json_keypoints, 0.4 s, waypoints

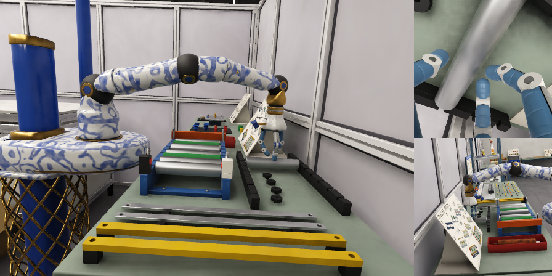R 697 50 60, 0 1 -100, -1 100 1, 35, tips 0 -53 147, 11 6 146, -10 6 147. Base. Camera 486 -872 286, -4 98 -19, 100 5 4
{"arm": {"points": [696.6, 48.8, 180.3, 697.4, 22.2, 60.1, 696.9, 77.4, 60.6], "thumb": [0.0, -52.8, 146.7], "index": [10.8, 6.3, 146.5], "middle": [-10.1, 5.7, 146.8]}, "base": [0.0, 0.0, 0.000]}

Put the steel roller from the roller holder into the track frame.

{"arm": {"points": [696.4, 48.9, 157.5, 697.1, 22.1, 37.3, 696.8, 77.4, 37.7], "thumb": [0.0, -52.9, 146.7], "index": [10.8, 6.4, 146.5], "middle": [-10.0, 5.6, 146.8]}, "base": [0.1, 0.3, 0.000]}
